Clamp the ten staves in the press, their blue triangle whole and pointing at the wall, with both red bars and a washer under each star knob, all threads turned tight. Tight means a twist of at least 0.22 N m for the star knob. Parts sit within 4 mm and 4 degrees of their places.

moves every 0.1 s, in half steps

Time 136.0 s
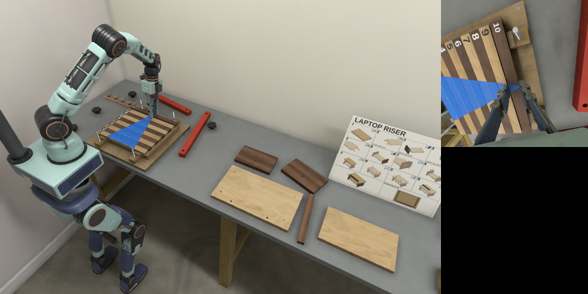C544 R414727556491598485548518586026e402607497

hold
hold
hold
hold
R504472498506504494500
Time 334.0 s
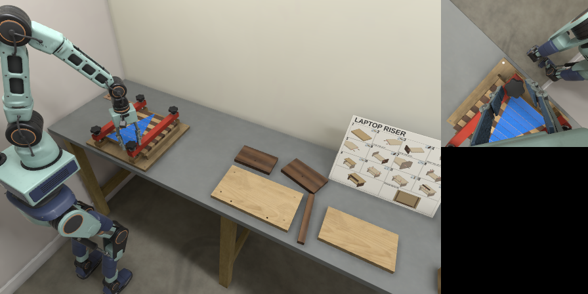C544 R404714481500600500419500442057e352578455

R500500500500386500500
R502500500500386502500
R500500500500384502500
R500500500500386500500
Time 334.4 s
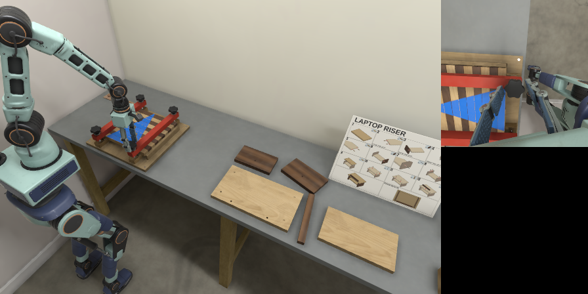C544 R404714481500600500491500400057e353578454

R500500500502384500500
R500500500500384502500
R500500500500384502500e509502485
R500500502500384500500
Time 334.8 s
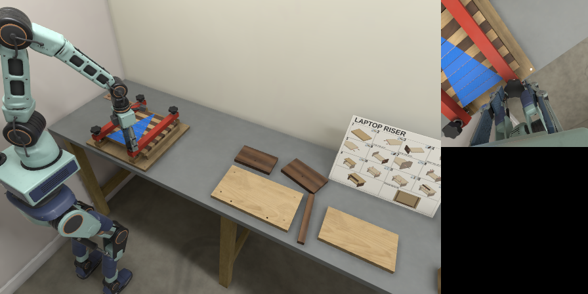C544 R404714481500600500571500429057e354579451

R500500500500386500500
R500500500500384500500
R502500500500386500500
R500500500500386500500e509502481
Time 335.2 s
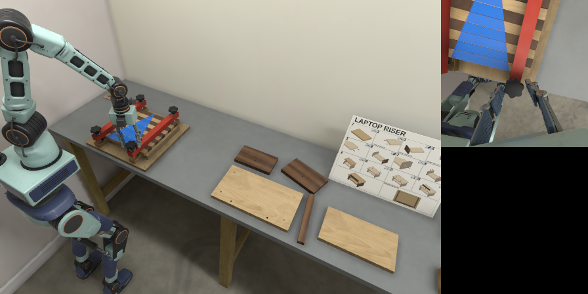C544 R404714482500600500600500509057e355579449

R500500502500384502500
R500500500500384502500
R500500500502386500500
R498500500502384500500
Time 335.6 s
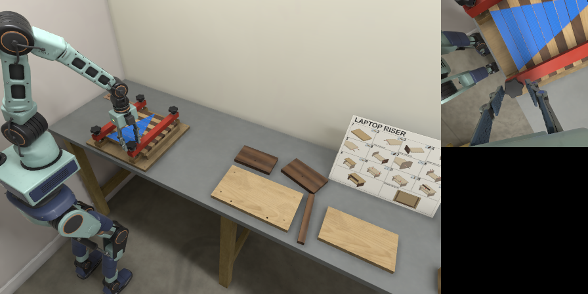C544 R404714482500600500557500582057e357580444

R500500500500386500500
R500500500500404500500
R500500500500448500500
hold
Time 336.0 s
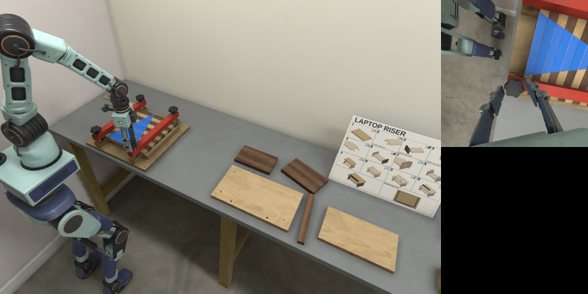C544 R404714482500600500504500600057e359580441

R500500500
hold
R500500500500500500478
hold
hold
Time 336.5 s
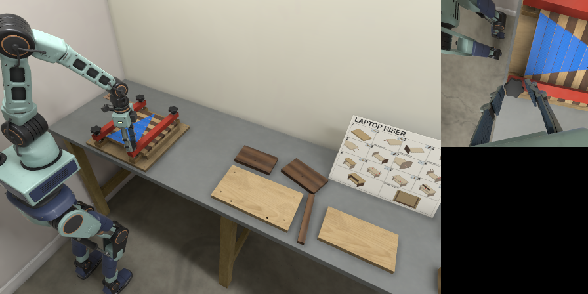C544 R404714482500600500504500600051e359580441

hold
hold
hold
R500500500500518500500
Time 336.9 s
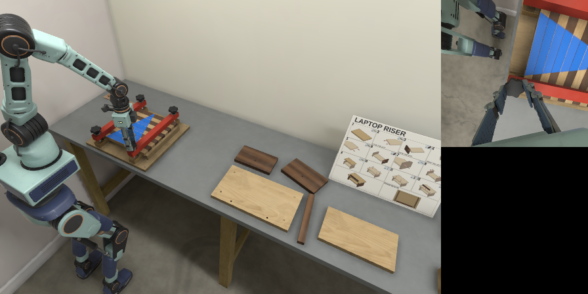C544 R404714481500600500504500600042e359580441

R500500500500564500490
R500500500500600500500
R500500502500614500500
R500500502500616500500
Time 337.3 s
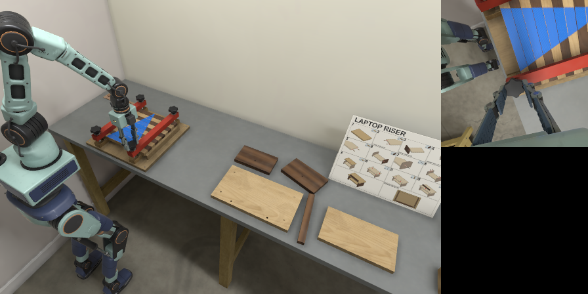C544 R404714481500600500563500577042e357579445

R502500502500614500500
R502500502500616500500
R502500502500614498500e495498510
R502500502500616500500
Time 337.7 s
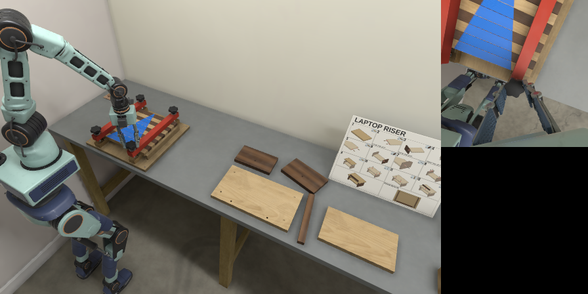C544 R403714481500600500600500501042e355579448

R502500502500614500500
R504500502498616500500
R504500502498616500500
R504500502498616498500
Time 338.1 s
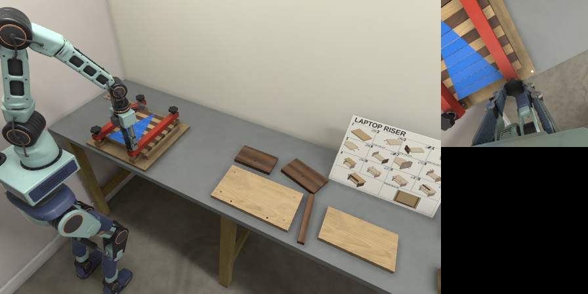C544 R403714481499600500566500425042e354579451

R504500500500616498500
R504500500500616498500
R504500500498614500500
R504500500498614500500
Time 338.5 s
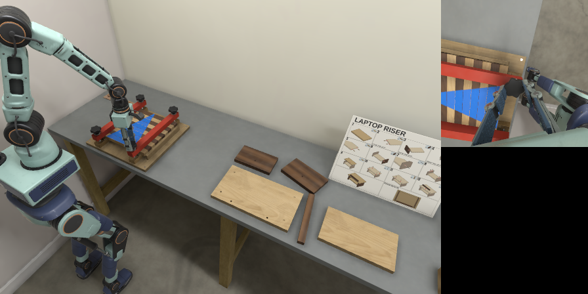C544 R403714481499600501484500401042e353578454

R504500500498616498500
R504500498498618500500
R504500498498616500500e500500504
R502500498498616500500
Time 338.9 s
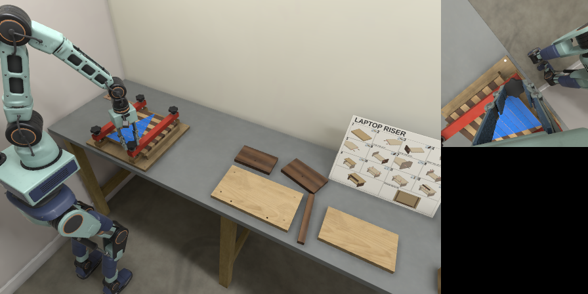C544 R403715482500600501414500449042e352578456

R502500498498616500500
R502500498498614500500
R502500498498616500500
R502500498498598500500
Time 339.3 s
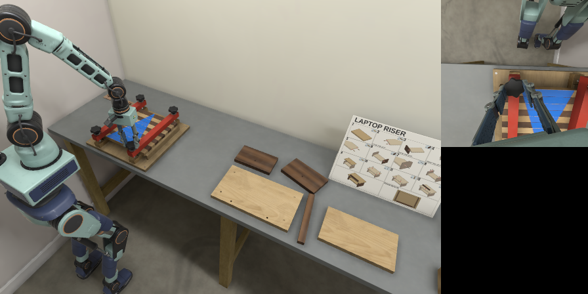C544 R404715482500600501405500532042e351578458

R500500498498554500500
hold
hold
R500500498498500502515
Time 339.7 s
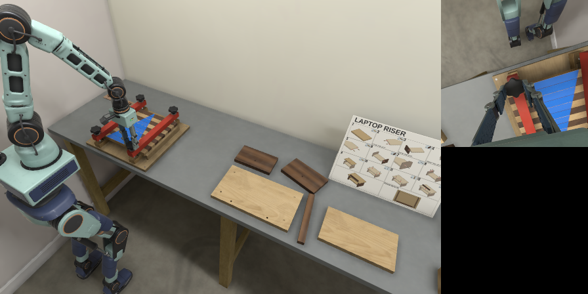C544 R404715482500600501416500554042e350578458

hold
hold
hold
hold
hold
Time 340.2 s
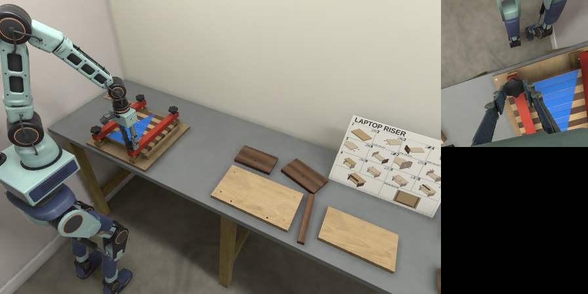C544 R404715481500600500416500554045e351578458

hold
hold
R500500502500496500500
R500500500500460500500
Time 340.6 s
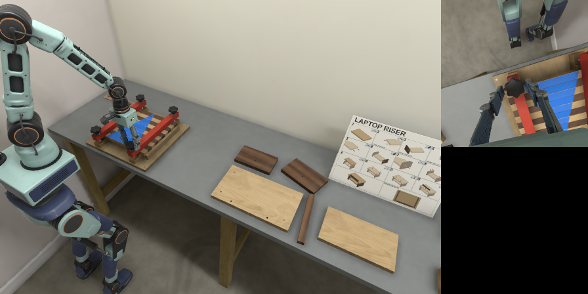C544 R404715482500600500413500550057e351578458

R500500500500416500500
R500500500500392500500
R500500500500384500500
R500500500500384500500
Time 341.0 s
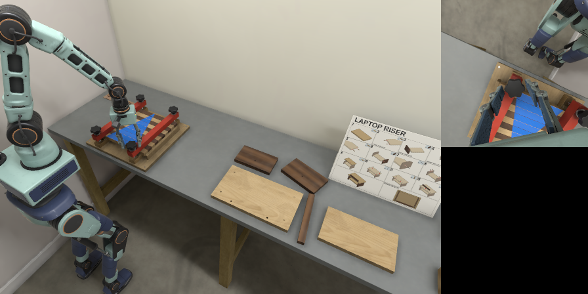C544 R404715481500600500404500472057e351578457

R500500500500384500500
R500500500500382502500e509502485
R500500500500386502500
R502500498500384500500
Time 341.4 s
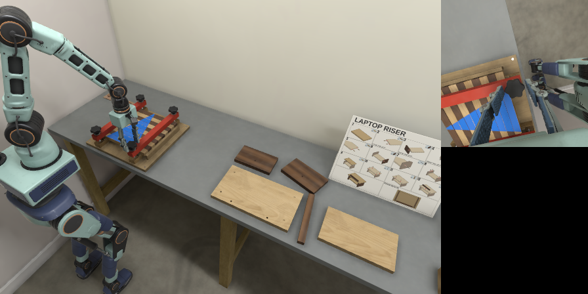C544 R404715481500600500450500413057e353579454

R500500500500384500500
R500500502500386502500
R500500502500386502500
R500500500500386500500
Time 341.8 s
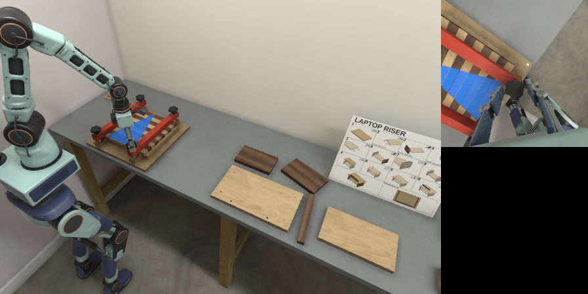C544 R404715482500600500544500410057e354579452

R500500500502384500500
R500500500500382502500
R500500500500384500500e509502483
R500500500500386500500
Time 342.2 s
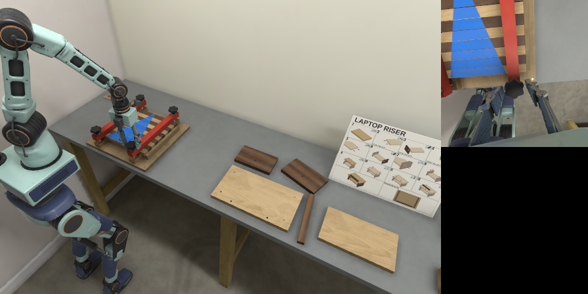C544 R404715482500600500597500477057e355579450

R500500498500386500500
R500500502500384500500
R500500502500384500500
R500500500500384502500
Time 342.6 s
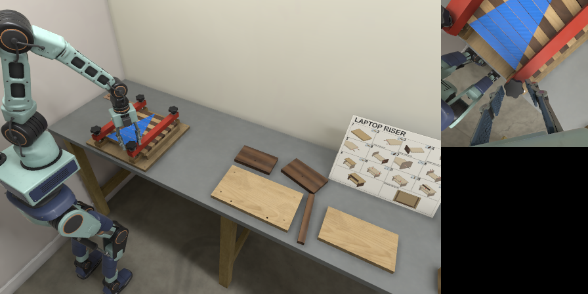C544 R404715482500600500580500560057e356579447

R500500500500386502500e514504477
R500500500500386500500
R500500498500388500500
R500500500500424500500
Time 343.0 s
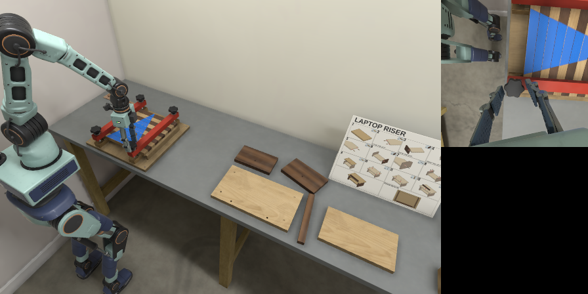C544 R404715481500600500511500599057e359580442

R500500500502468500500
hold
R500500500
R500500500500502500478
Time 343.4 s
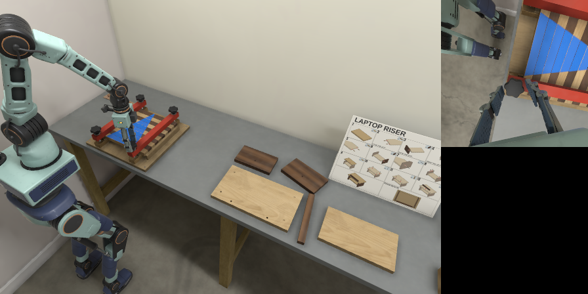C544 R404715482500600500504500600057e359580441

hold
hold
hold
hold
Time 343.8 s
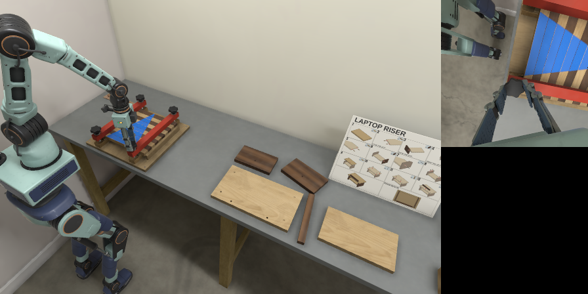C544 R404715481500600500504500600042e359580441

hold
R500500500500504500500
R500500500500538500490
R500500500500584500500
R500500500500610500500
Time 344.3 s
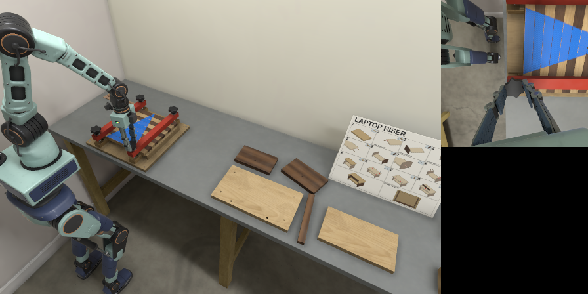C544 R404715481500600500524500597042e358580443

R500500502500616500500
R502500502500618500500
R502500502500616500500
R502500502500616500500
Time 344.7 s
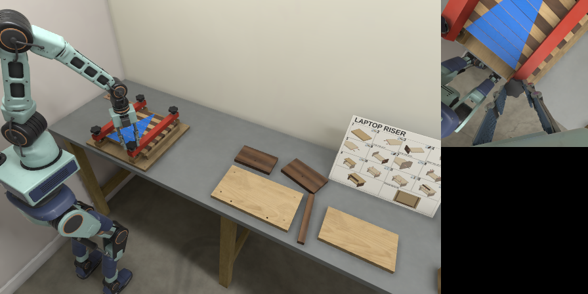C544 R404715481500600500594500533042e356579447

R502500502500614500500
R502500502500614500500
R502500502500614500500e499500508
R504500502500618500500
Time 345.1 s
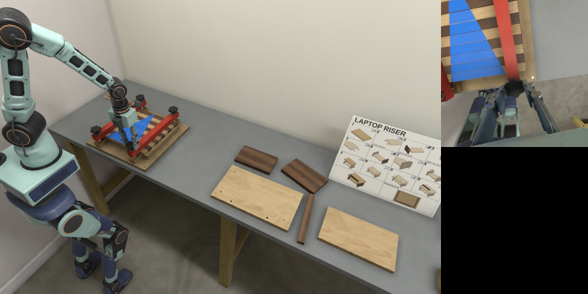C544 R403715481500600500587500450042e354579450

R504500500500618500500
R504500500500616500500
R504500500500616500500
R504500500500616500500
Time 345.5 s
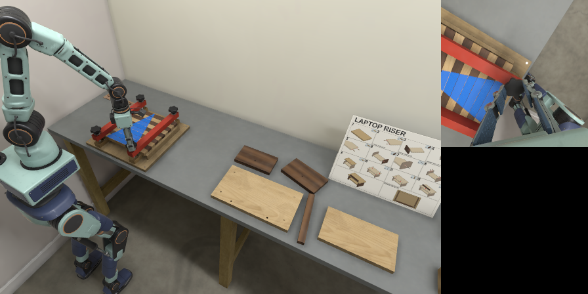C544 R403715481500600500516500401042e353578453

R504500500500614500500
R504500500500614500500
R504500498500614500500
R504500498500614500500
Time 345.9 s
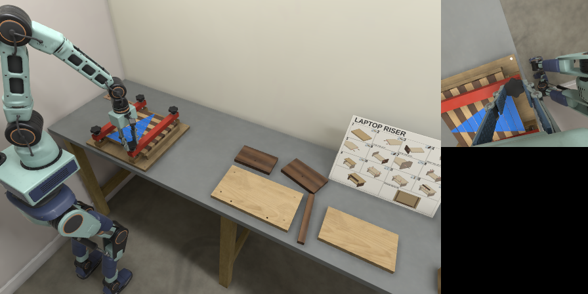C544 R403715482500600500436500423042e352578455

R502500498500616500500e500502504
R502500498500616500500
R502500498500616500500
R502500498498618500500
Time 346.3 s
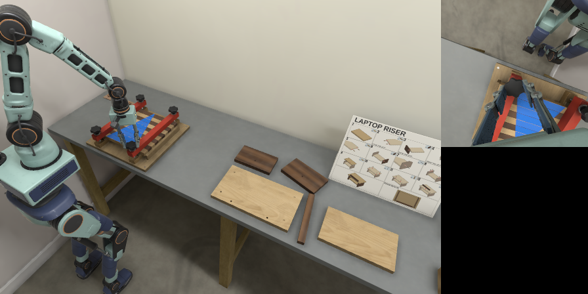C544 R403715482500600500401500489042e352578457

R502500498498614500500
R500500498500576500500
R500500498500528500500
hold
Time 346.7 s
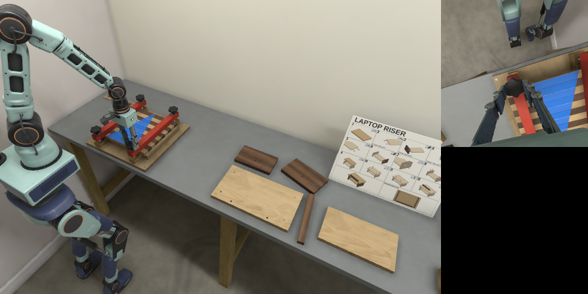C544 R404715482500600500416500553042e351578459

hold
R500500498500500500515
hold
hold
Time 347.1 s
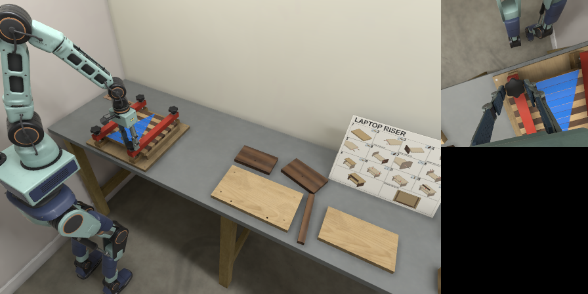C544 R404715481500600500416500554056e351578459

hold
R500500500500482500500
R500500500500436500500
R500500500500400500500
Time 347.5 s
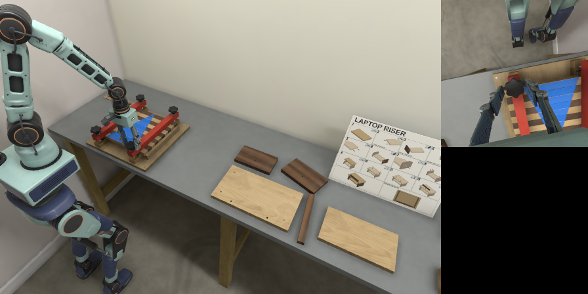C544 R404715481500600500406500535057e351578458

R500500500500386500500
R500500500500384500500
R500500500500384500500
R500500500500386500500e509502487
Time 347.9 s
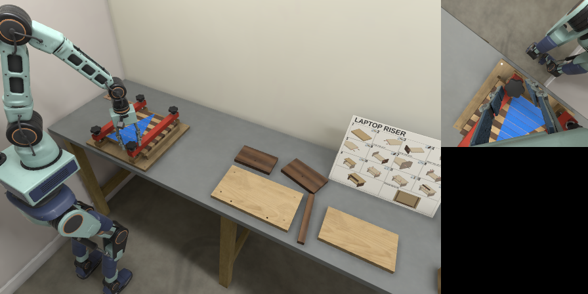C544 R404715481500600500413500451057e352578456

R500500500500386500500
R502500500500386500500
R500500500500384500500
R500500500500386502500
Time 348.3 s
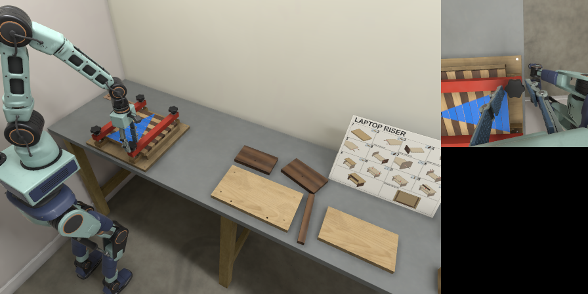C544 R404715481500600500481500402057e353578454

R500500500500384502500
R502500500500386500500
R500500500500386500500
R500500500500384500500e507502482
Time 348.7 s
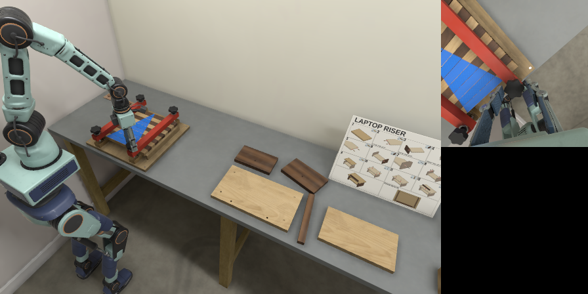C544 R404715481500600500554500416057e354579452

R500500502500384500500
R500500500500386500500
R498500500500386500500
R500500500500386500500
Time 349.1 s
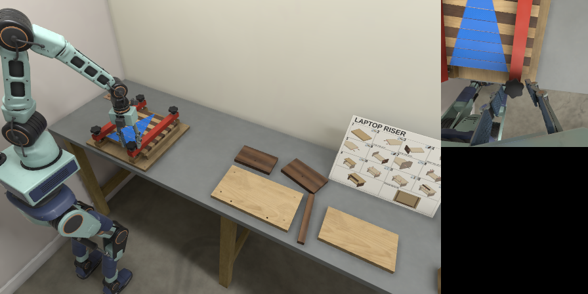C544 R404715482500600500599500487057e356579448

R500500500500384500500
R500500500500384502500
R500500500500384502500e514506477
R500500500500386500500
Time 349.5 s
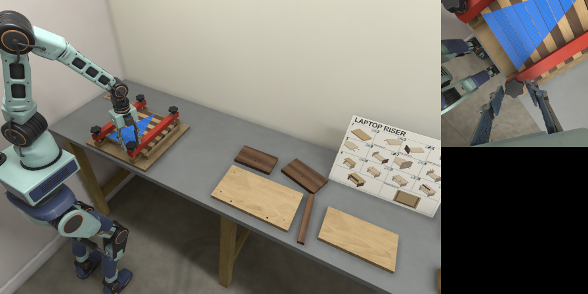C544 R404715482500600500566500575057e358580445

R500500500500384500500
R500500500500402500500
R500500500502448500500
hold
